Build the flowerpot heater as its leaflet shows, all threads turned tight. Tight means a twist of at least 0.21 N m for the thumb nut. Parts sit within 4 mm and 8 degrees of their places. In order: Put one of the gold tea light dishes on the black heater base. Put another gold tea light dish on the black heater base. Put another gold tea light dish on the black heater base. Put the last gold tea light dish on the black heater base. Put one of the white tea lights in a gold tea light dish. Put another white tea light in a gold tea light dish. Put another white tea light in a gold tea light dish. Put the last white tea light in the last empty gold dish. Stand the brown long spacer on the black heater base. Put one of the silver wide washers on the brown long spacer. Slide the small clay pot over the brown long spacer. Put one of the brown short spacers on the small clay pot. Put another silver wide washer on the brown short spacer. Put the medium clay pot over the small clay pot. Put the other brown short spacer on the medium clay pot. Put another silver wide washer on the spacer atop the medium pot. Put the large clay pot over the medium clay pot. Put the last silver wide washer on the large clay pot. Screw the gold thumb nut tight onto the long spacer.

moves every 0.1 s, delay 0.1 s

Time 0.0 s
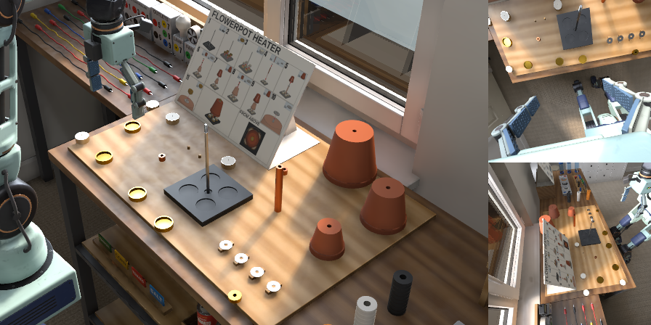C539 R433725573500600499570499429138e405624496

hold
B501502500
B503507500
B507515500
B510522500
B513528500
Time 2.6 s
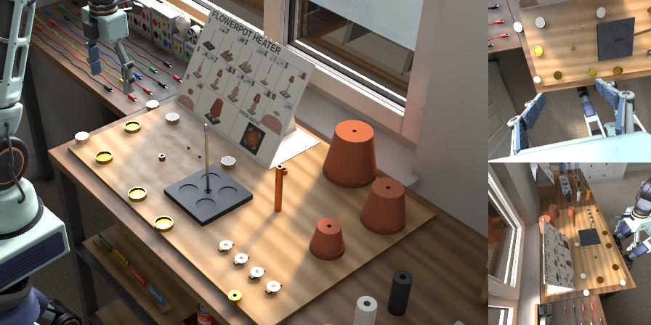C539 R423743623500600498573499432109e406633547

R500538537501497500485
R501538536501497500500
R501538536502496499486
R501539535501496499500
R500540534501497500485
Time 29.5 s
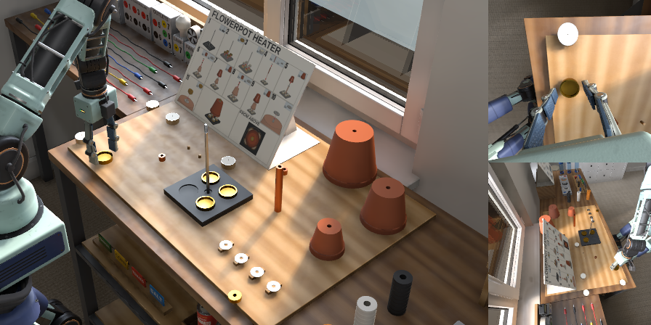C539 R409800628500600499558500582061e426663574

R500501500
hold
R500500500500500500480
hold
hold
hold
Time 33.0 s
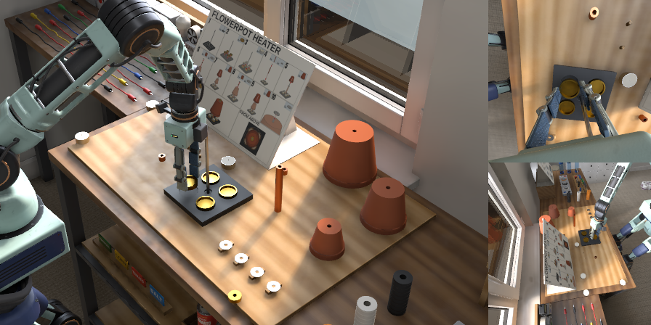C539 R467791591500600499546501589045e451657534

hold
hold
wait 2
R500507501
R500514502
R500515501
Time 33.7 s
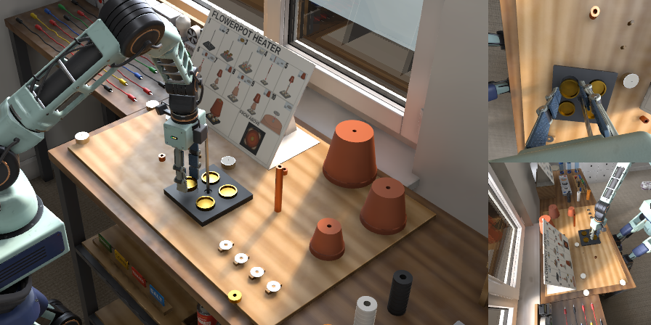C539 R467794591500600499546501589045e452659536

R500510500
R500505500
hold
R500500500
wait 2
R500500500500500500512
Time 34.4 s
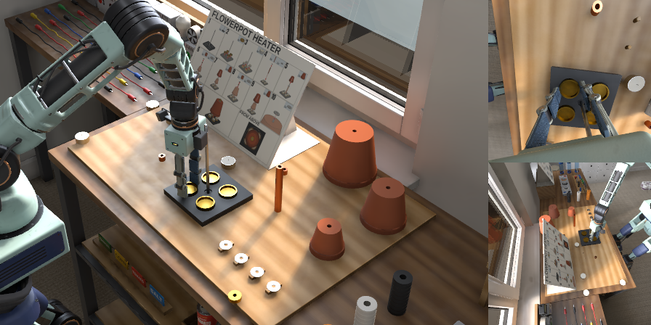C539 R467797591500600499546501589045e453660537

hold
hold
hold
hold
hold
R500488500
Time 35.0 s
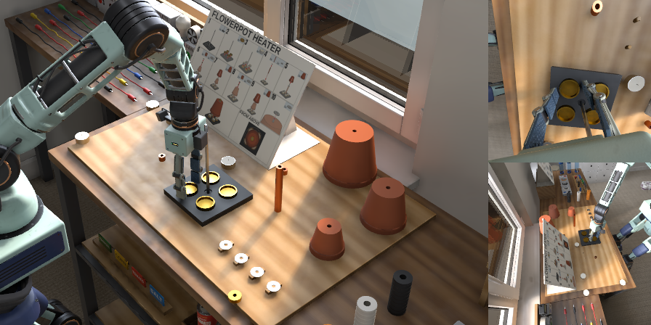C539 R467797591500600499546501589057e453660537

R500476500
R499472503
R498477508
R496483521
R493488535500501500500
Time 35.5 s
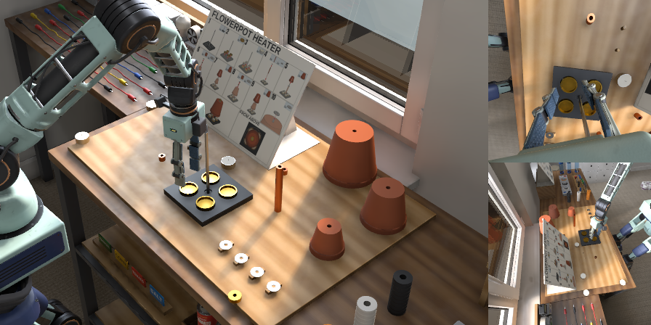C539 R467786594501600499546501589057e449655535

R491493545501504501500
R490496550502509502500
R489498549504514503500
R490499547505517503496e500515521
R491499544505517503500
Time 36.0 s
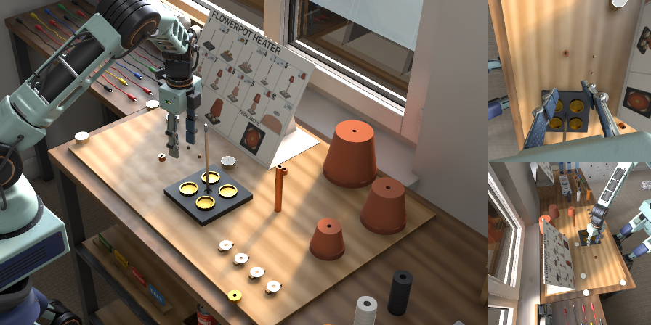C539 R462783619497600503560499580057e448662549

R491500544505517504500
R491501544506518503500
R491502545506519503500
R491503545506518503500
R491503545505518503500
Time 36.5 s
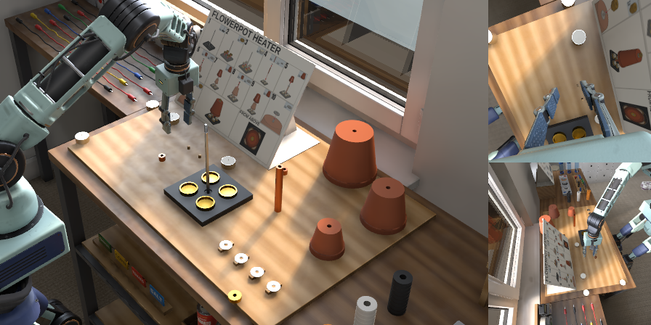C539 R457783643494599513583498555053e445670561

R491504545505518504500
R491505543505517503500
R492507540505514502500
R492507536504510502500
R496510524
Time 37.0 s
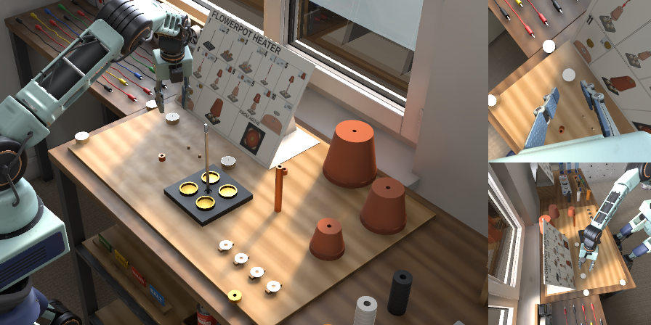C539 R452786667494597523596500528053e439681575

R498511511
R499508504
R500502501
hold
hold
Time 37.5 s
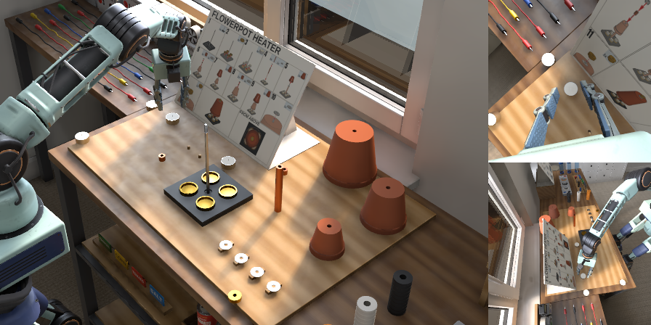C539 R451790672494597524597500525053e439684577

hold
R500507499
R500515499
R500520499
R500517500
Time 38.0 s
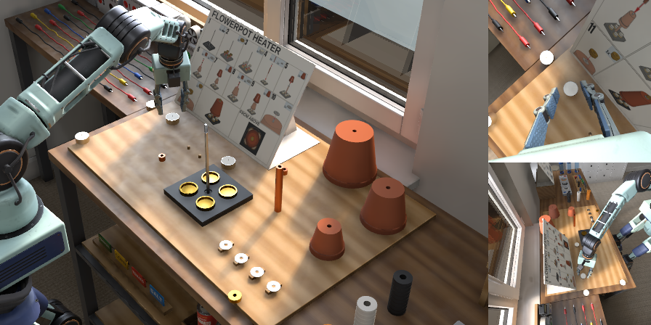C539 R451795671494597524597500526053e439687578

R500513500
R500509500
hold
R500501500
R500500500500501500480
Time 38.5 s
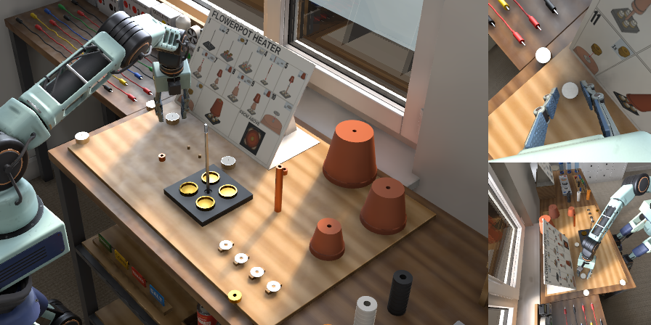C539 R451799671494597525597500526053e439690579

hold
hold
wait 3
R500500500500500500495
hold
hold
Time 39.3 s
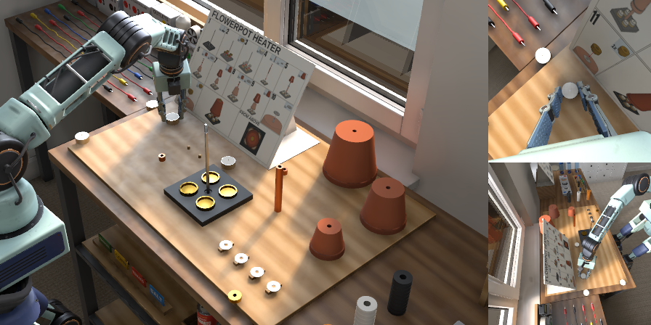C539 R451799671494597525597500525037e439689579

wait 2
R500490499
R498481496
R493481484
R488488471
R487490459500502500500e504461474
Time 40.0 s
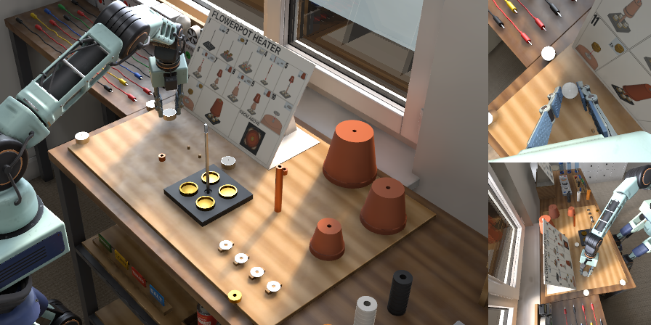C539 R448792664494597525597499525037e439678574

R486490451500504500500
R488490446499505501500
R493491446498505501500
R499492445498505501500
R503492445499505501500
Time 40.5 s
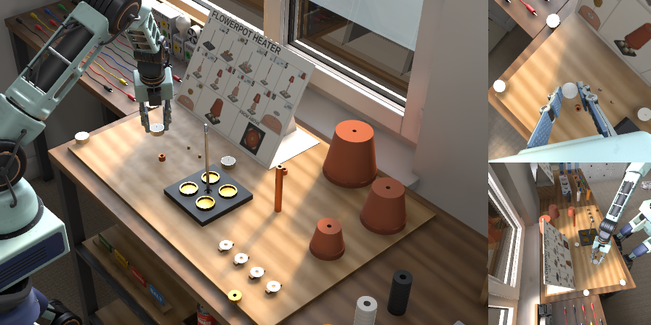C539 R444787636497597526599499516037e438657557

R507493446499505501500
R512494446499505500500
R517494447499505500500
R520495448499506500500
R522496451499506501500
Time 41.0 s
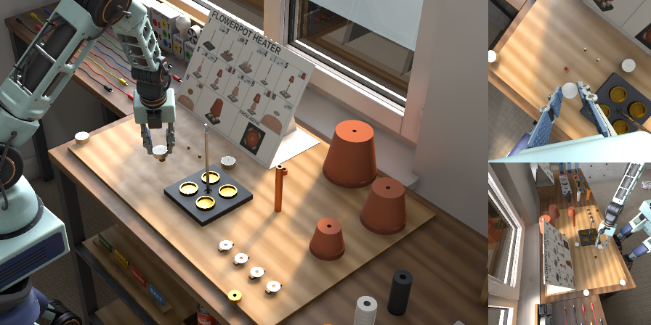C539 R450783607499597526600499505037e438645539

R525496451499505501500
R529497452500505500500
R531499456500505500500
R536502462499505500500
R540505469499504500500
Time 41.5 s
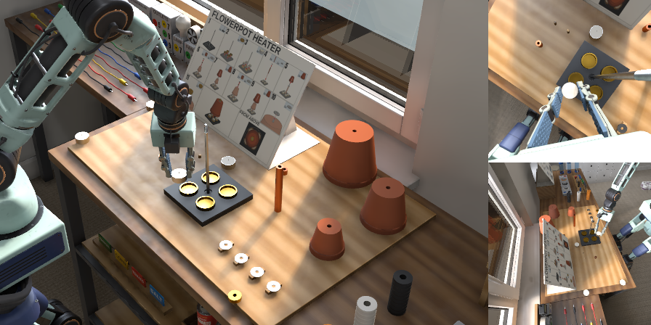C539 R466782583501597526600500496037e442644519

R534508481
R525509493
R514512499
R506514500500501499500
R501510500
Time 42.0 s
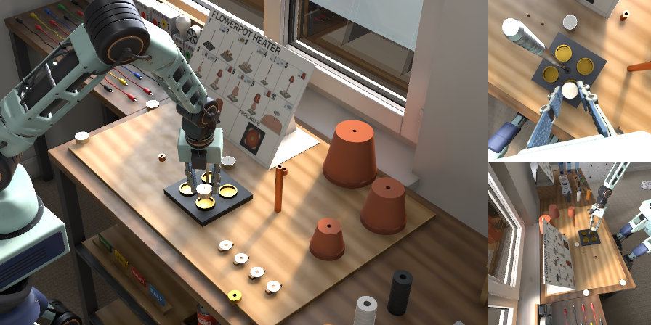C539 R478788577501597525600500494037e449650515

hold
hold
hold
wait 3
R500505501
R499510501
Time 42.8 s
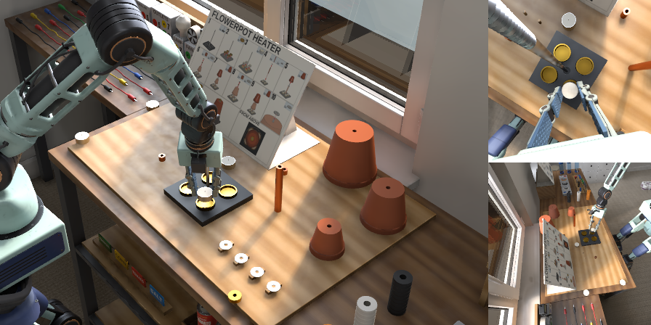C539 R478789577502597525600500493037e450651516

R499511501
R500508500
R501506500
R500506500
R500504500
